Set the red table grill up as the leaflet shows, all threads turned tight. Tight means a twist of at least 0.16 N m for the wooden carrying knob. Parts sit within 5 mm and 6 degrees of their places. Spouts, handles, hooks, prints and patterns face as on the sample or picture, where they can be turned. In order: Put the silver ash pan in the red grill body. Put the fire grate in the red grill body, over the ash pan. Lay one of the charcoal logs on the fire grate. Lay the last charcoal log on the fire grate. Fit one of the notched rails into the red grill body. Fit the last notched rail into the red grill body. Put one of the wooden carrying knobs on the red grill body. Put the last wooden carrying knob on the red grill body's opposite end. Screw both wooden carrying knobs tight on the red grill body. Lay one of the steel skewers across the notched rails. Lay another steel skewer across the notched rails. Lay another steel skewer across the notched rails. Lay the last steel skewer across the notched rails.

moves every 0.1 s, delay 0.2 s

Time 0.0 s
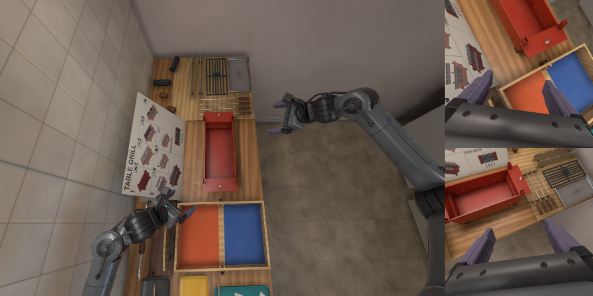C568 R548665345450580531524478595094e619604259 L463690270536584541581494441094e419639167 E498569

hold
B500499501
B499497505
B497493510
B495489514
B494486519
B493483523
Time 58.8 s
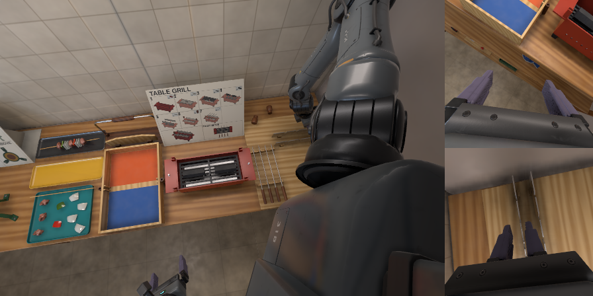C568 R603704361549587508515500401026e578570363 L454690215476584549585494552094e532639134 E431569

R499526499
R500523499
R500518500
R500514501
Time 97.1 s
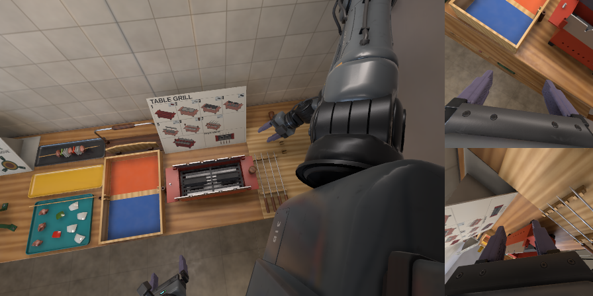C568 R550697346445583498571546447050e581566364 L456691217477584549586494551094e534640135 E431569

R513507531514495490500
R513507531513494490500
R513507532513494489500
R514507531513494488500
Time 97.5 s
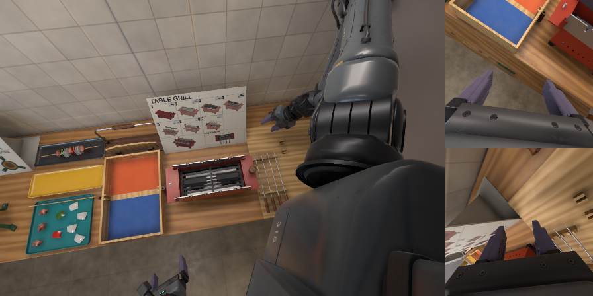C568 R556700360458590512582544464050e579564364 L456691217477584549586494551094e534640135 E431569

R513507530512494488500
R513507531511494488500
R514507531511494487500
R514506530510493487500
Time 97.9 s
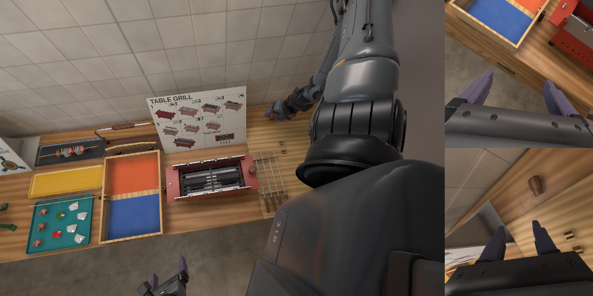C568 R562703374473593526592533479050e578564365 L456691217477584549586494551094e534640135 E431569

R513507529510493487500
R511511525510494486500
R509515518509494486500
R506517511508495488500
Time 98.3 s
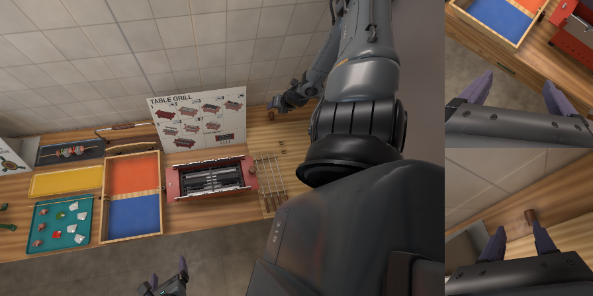C568 R568707386489592539599515493050e580567364 L456691217477584549586494551094e534640135 E431569

R504517506506496490500
R501511502504497494500
hold
R501500501500500499500
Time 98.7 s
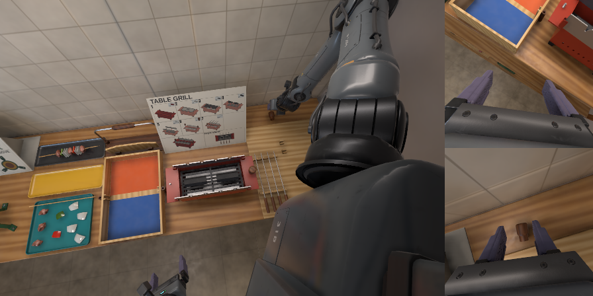C568 R570714390499589547600500501050e584576362 L456691217477584549586494551094e534640135 E431569

hold
hold
R500510499
R500521499
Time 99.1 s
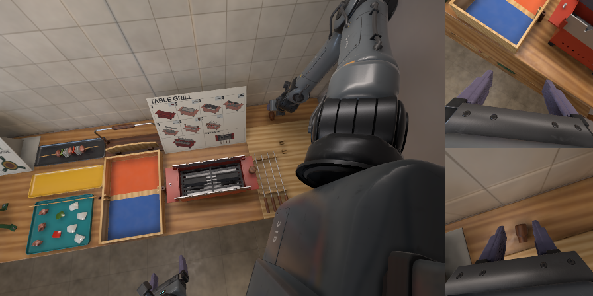C568 R570714390500589547600500501050e584576362 L456691217477584549586494551094e534640135 E431569

R500527498500501501500
R500526500
R500521500
R500515500
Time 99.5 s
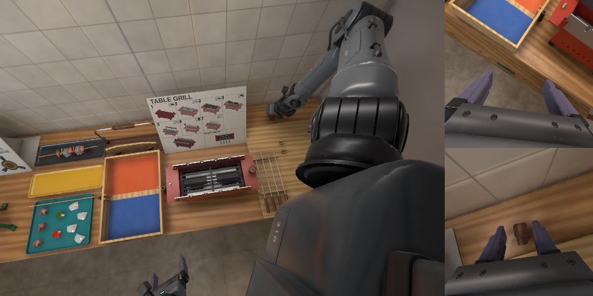C568 R571724390500588547600500500050e588587358 L456691217477584549586494551094e534640135 E431569

R500512500
R500511500500500500460
R500507500500500500460
R500503500500500500460
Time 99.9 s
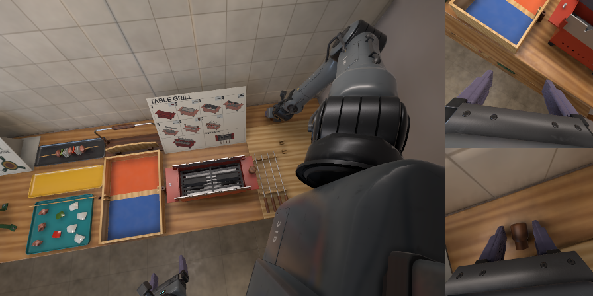C568 R570731390500588547600500500050e589594355 L456691217477584549586494551094e534640135 E431569

hold
hold
R501500500500500500460
hold
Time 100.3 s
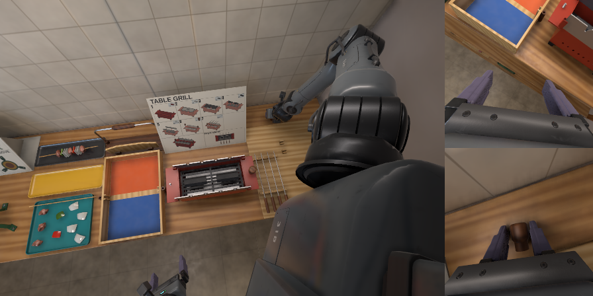C568 R570731390500588547600500500031e589595355 L456691217477584549586494551094e534640135 E431569

hold
hold
R500489500500502500500
R501479499500504500500
R504478496500506500500
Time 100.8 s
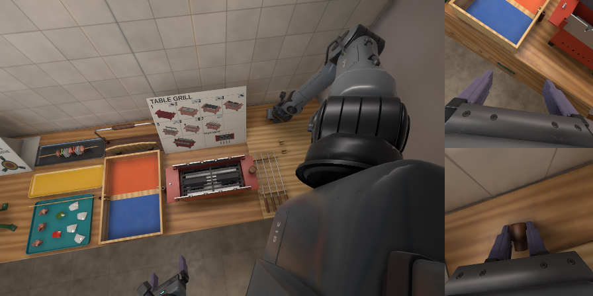C568 R571731389500589546600500499030e589593356 L456691217477584549586494551094e534640135 E431569

R508484489499509500500
R516491479499512500500
R523497470500514499500
R527500464500515499500
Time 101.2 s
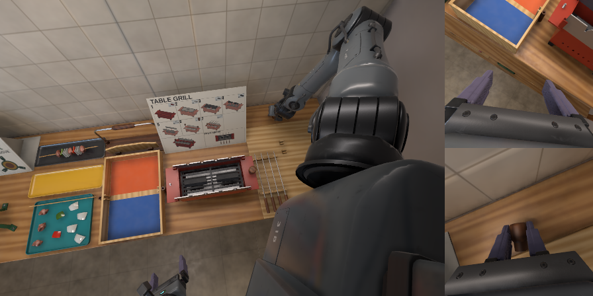C568 R573722386505589546599501488030e588584359 L456691217477584549586494551094e534640135 E431569

R528501461500515500500
R528501462500515500500
R529501462500516500500
R528500463500516500500
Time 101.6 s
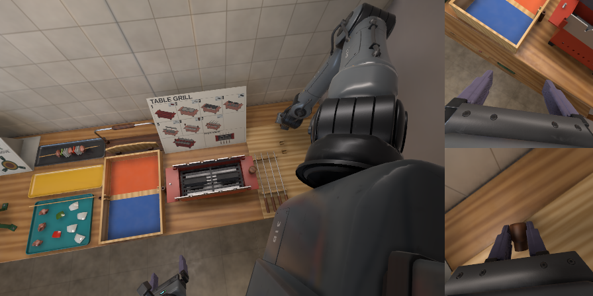C568 R585722370516589543594500465030e590585358 L456691217477584549586494551094e534640135 E431569

R526500464500514500500
R520500472500511499500
R514500481500508499500
R507500491500504500500
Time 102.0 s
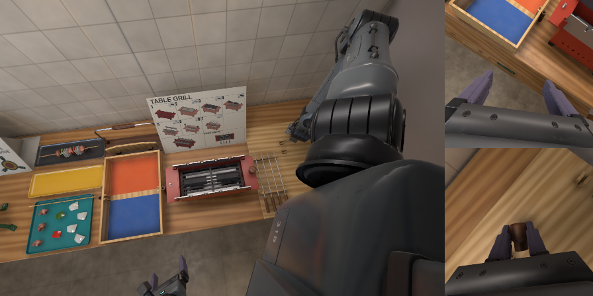C568 R597722354525589539584500445030e592587356 L456691217477584549586494551094e534640135 E431569

hold
hold
hold
hold
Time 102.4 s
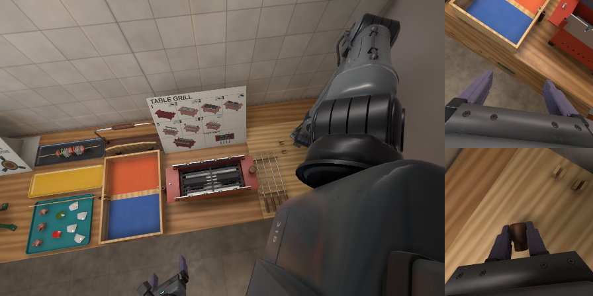C568 R600722350528588538581500441030e593587356 L456691217477584549586494551094e534640135 E431569

hold
R499508500e507507494
R499516500
R501516498
R499512500500500500516
R500506501
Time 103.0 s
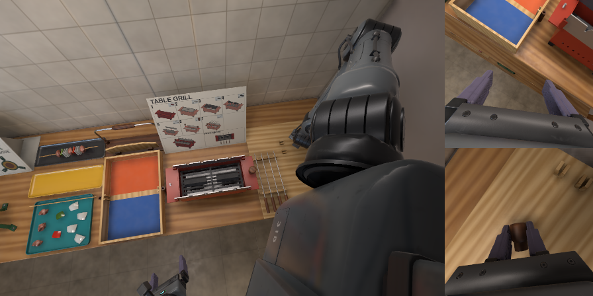C568 R600727350528588538581500441030e596592352 L456691217477584549586494551094e534640135 E431569

hold
hold
hold
hold
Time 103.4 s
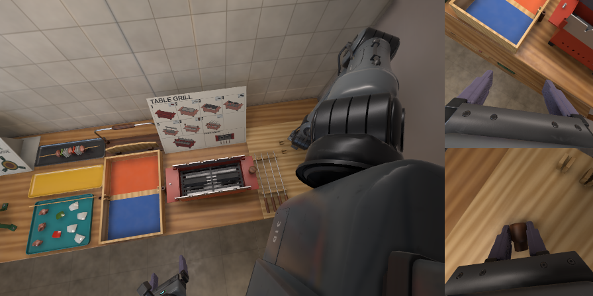C568 R599729350528588538581500441044e596593352 L456691217477584549586494551094e534640135 E431569

hold
hold
R500487500
R500475500500500501504
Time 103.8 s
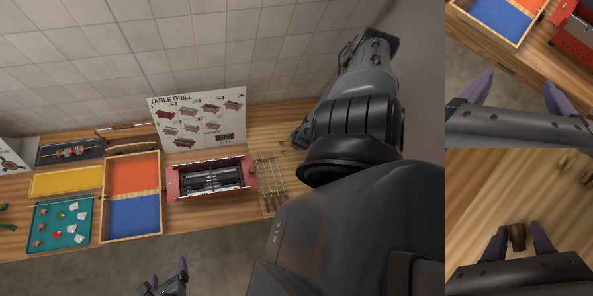C568 R600729350528588538581500441046e596593352 L456691217477584549586494551094e534640135 E431569

R500478501497500503500
R500486500493500505500
R499492499490500507500
R499495499487500509500
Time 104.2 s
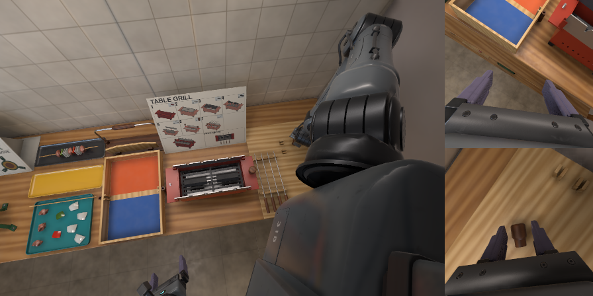C568 R599721350525590535581500441050e592583357 L456691217477584549586494551094e534640135 E431569

R500496499485500511500
R500496499484500511500
R499496499485500511500
R498495499485500511500
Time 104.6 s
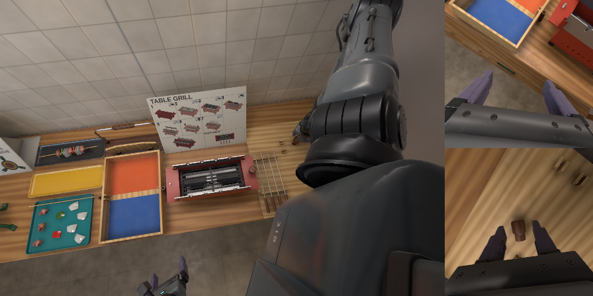C568 R599718350511598515581500441050e587575361 L456691217477584549586494551094e534640135 E431569

R500495499485500511500
R500495499485500511500
R499494498485500511500
R499494498485500511500
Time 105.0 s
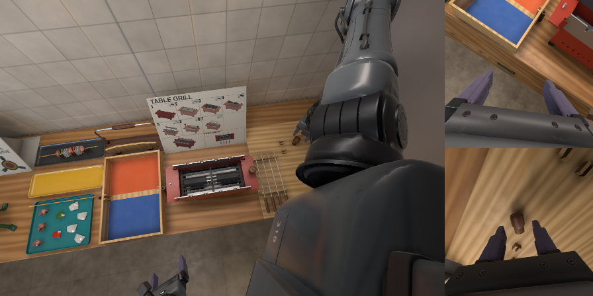C568 R599716350494600493580500441050e585573362 L456691217477584549586494551094e534640135 E431569

R500494499485500511500
R500494499485500511500
R499494499486500510500
R498494498488500509500
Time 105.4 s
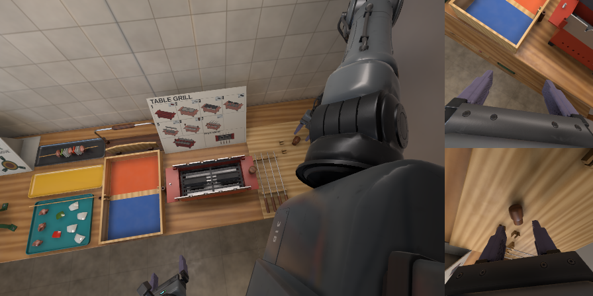C568 R599713349478593470580500441050e589577360 L456691217477584549586494551094e534640135 E431569

R499496499493500505500
hold
hold
hold
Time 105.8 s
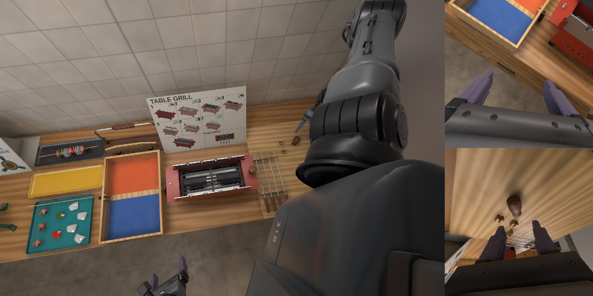C568 R598711349469585458581500441050e592580358 L456691217477584549586494551094e534640135 E431569

R499511500
R499522500
R499526500
R499526501500500500500
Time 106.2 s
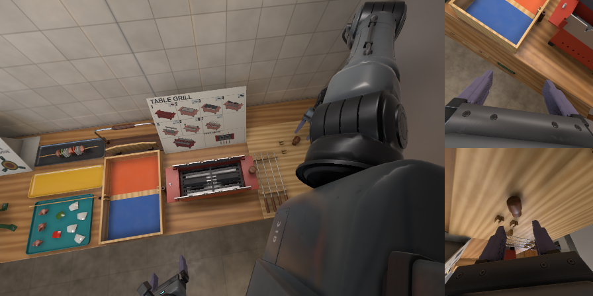C568 R598715349468585458580500441050e594584356 L456691217477584549586494551094e534640135 E431569

R499521501
R500516500
R501513501
R500511500
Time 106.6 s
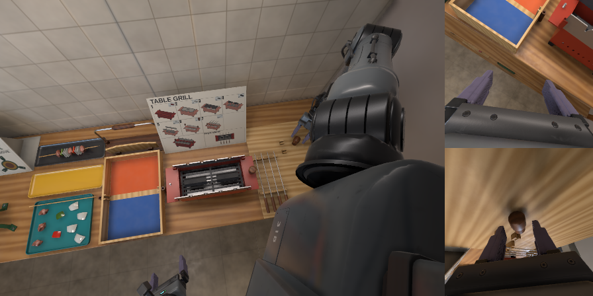C568 R598725349468585457580500441050e597593351 L456691217477584549586494551094e534640135 E431569

R499506500500500500500
R500502500
hold
R500500500500500500460
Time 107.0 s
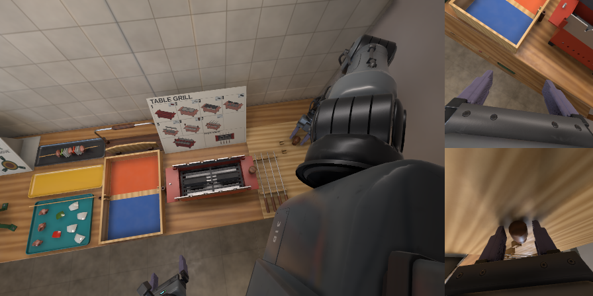C568 R598729349468585457580500441050e597597350 L456691217477584549586494551094e534640135 E431569

R500500500500500500460
R500501500500500500460
hold
R500500500
R500500501500500500460
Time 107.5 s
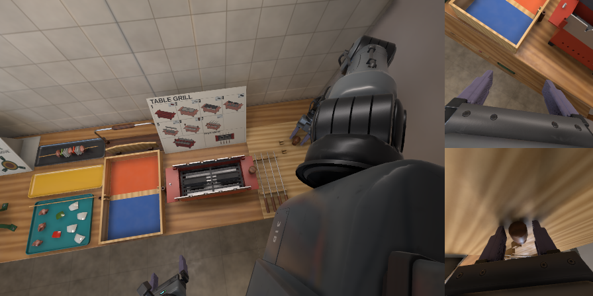C568 R598729349468585457580500441043e597597350 L456691217477584549586494551094e534640135 E431569

R500500500500500500469
hold
R500500500
hold
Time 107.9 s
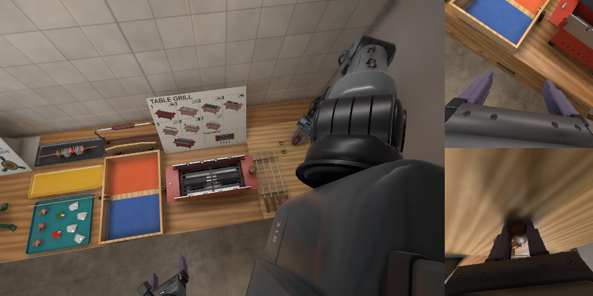C568 R598729349468585457580500441030e597597350 L456691217477584549586494551094e534640135 E431569

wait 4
R500486500501498502500
R500471500503496504500
R500459502505493507500
R498452500506489510500
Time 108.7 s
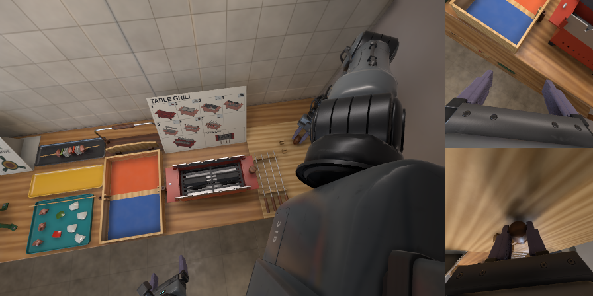C568 R598723349467585458582504443030e597590353 L456691217477584549586494551094e534640135 E431569

R497450500506488512500
R496451499506488512500
R492456497507488512500
R486462495508488512500e482478510
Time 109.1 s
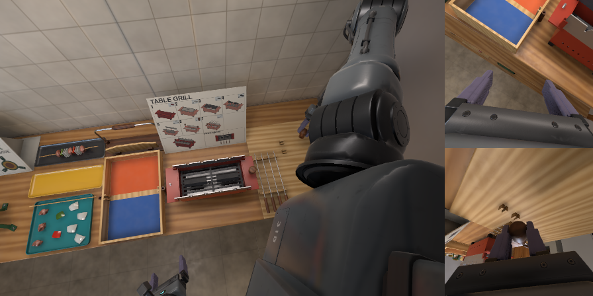C568 R597701349461583461589522460030e589575360 L456691217477584550586494551094e534640135 E431569

R478471491508488512500
R470478489508488512500
R463486485508489511500
R457492483508489511500e488486503
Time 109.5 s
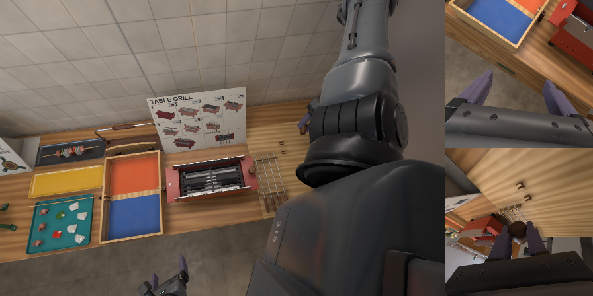C569 R586692344455581463589542482030e578570362 L457695213476584549585494552094e536643133 E431569

R454496481509488510500
R452496481510489510500
R452496481510489510500
R452497481510489510500
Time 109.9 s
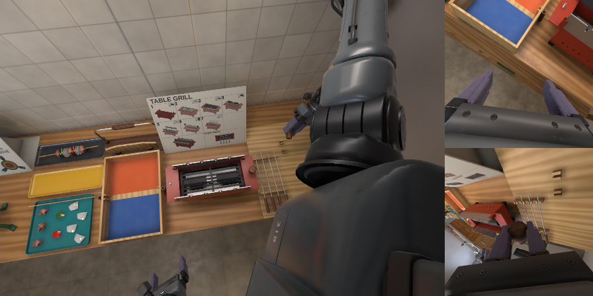C568 R567685338448578466583556503030e575560365 L456691217477584549586494551094e534640135 E431569

R452497481511489509500
R453497480512490509500
R453497481512490510500
R452496481511489509500
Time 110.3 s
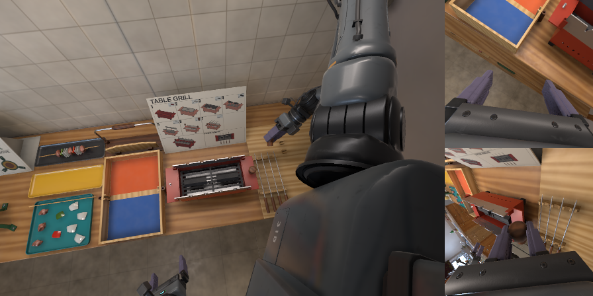C568 R545684329442576471571565526030e573558366 L456691217477584549586494551094e534640135 E431569

R452496481511489509500
R452496481511490509500
R453496480512490509500
R452496481512490509500
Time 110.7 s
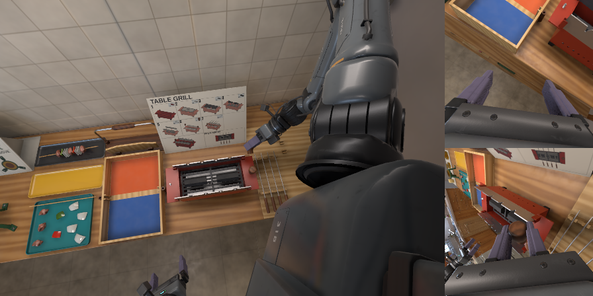C568 R524682321436572474556567549030e575562365 L456691217477584549586494551094e534640135 E431569

R452496481512490509500
R452496480512490509500
R453496481513491509500
R452496481513491508500
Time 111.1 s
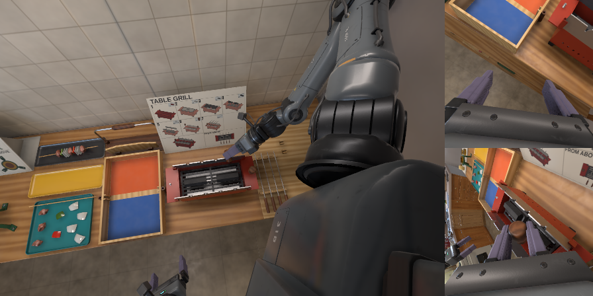C568 R502680312430567477537562569030e582574363 L456691217477584549586494551094e534640135 E431569

R452496481513491508500
R452496481513491508500
R453496480514491508500
R453496481514492508500
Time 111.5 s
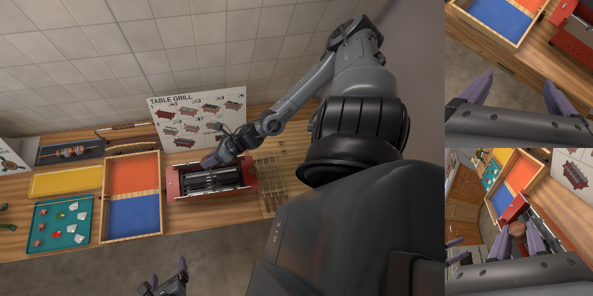C568 R480679304425563480519550585030e587597355 L456691217477584549586494551094e534640135 E431569

R453497481514492507500
R454498481514492507500
R459503483514492507500
R467510486514492507500
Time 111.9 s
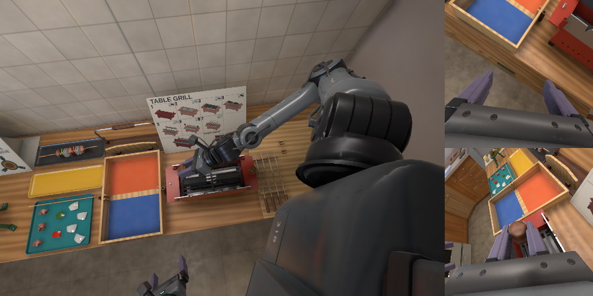C568 R459677295420558484503531595030e579619345 L456691217477584549586494551094e534640135 E431569

R475519490514493508500
R482527494514493507500
R491528497512495505500
R497523500509496504500
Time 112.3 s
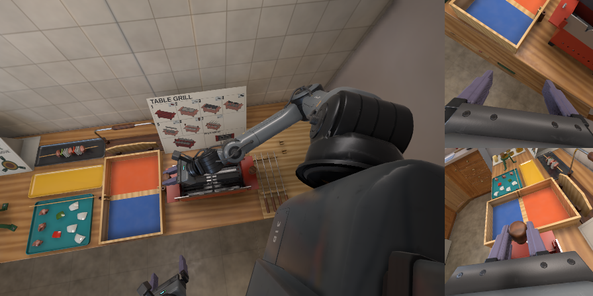C568 R447686290416552486489509599030e570631337 L456691217477584549586494551094e534640135 E431569

R501514500505498502500
hold
R500500500
hold
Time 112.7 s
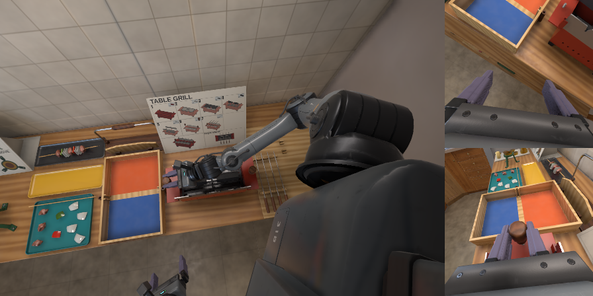C568 R446692290415550488486500599030e569633334 L456691217477584549586494551094e534640135 E431569

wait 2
R500506500500500501500
R500511500
R500511500
R500508500
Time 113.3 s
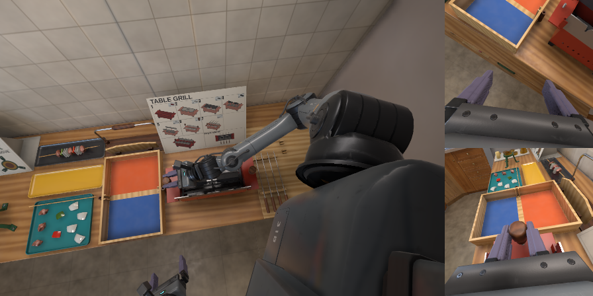C568 R446694290414550488486500599030e569634333 L456691217477584549586494551094e534640135 E431569

R500507500
R500506500
R500506500
R500505500
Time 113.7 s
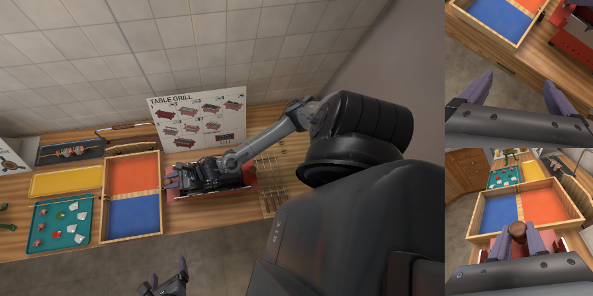C568 R446698290414550488486500599030e568635332 L456691217477584549586494551094e534640135 E431569

R500503500
hold
hold
R500500500500500500516
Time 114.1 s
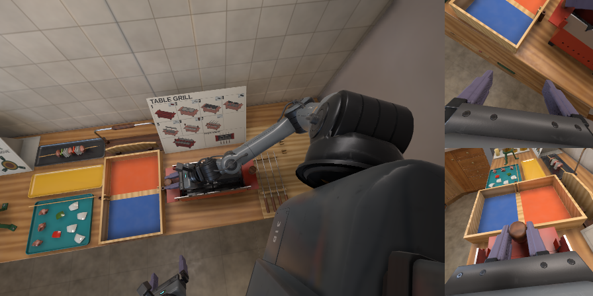C568 R446699290414550488486500599030e568635331 L456691217477584549586494551094e534640135 E431569

hold
hold
hold
hold
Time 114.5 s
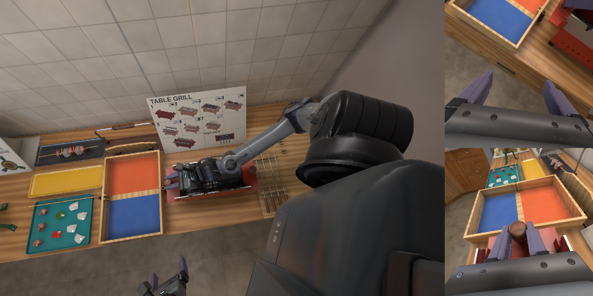C568 R446699290414550488486500599044e568635331 L456691217477584549586494551094e534640135 E431569

hold
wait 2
R500488500
R501475501
R501470501503498497500
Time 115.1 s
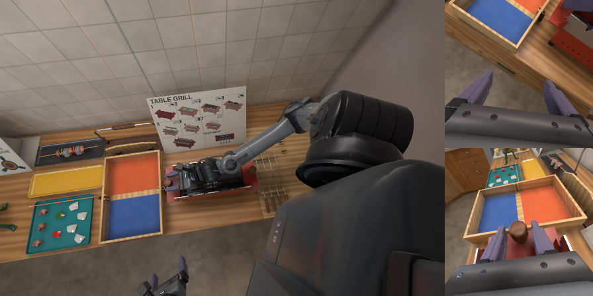C568 R446697290414550488486500599046e568635332 L456691217477584549586494551094e534640135 E431569

R503471501506496493500
R509476505508495491500
R518483509509494490500
R525488512509492489500
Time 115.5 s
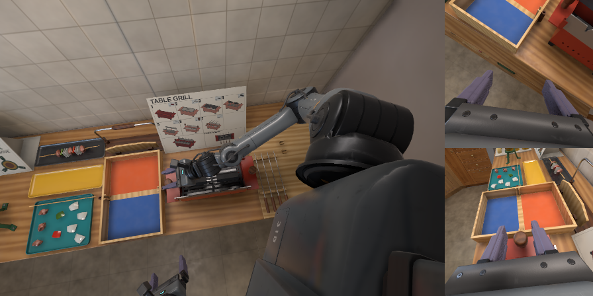C568 R448685291420558488481494598046e569628340 L456691217477584549586494551094e534640135 E431569

R527490514509492488500
R528491514509492488500
R528491514509492489500
R528491515508492489500
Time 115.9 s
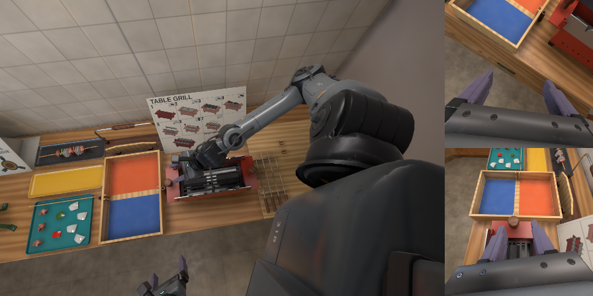C568 R460680297433573488467484593046e570616351 L456691217477584550586494551094e534640135 E431569

R527490514508492488500
R524492512508493489500
R519494510506495492500
R511497506503497495500
